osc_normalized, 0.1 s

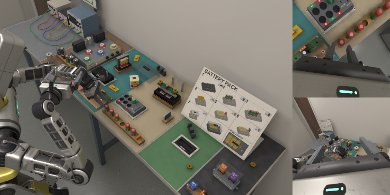R 350 -71 465, 54 84 -7, 84 -53 5, 110. L 503 90 90, 39 -23 -89, -50 -87 0, 35. Base. Camera 318 -967 1186, 27 64 -71, 92 -39 1

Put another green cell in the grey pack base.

[0.000, 0.000, 0.000, 0.000, 0.000, 0.000, -1.00, -0.001, 0.001, 0.003, 0.000, -0.006, 0.001, 0.36, 0.000, 0.000, 0.000]
